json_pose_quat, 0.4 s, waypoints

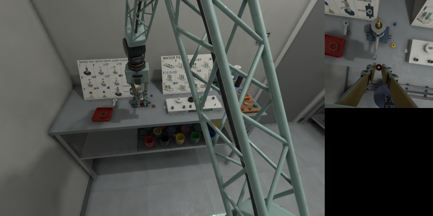R 738 260 154, 1 0 -100, 0 -100 0, 23. Camera 62 201 737, 72 -8 -69, -10 -99 0
{"arm": {"position": [0.738, 0.260, 0.154], "rotation": [0.000, 1.000, 0.000, 0.005], "gripper": 0.023}}

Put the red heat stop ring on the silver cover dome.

{"arm": {"position": [0.810, 0.270, 0.222], "rotation": [0.002, 1.000, 0.000, 0.001], "gripper": 0.000}}
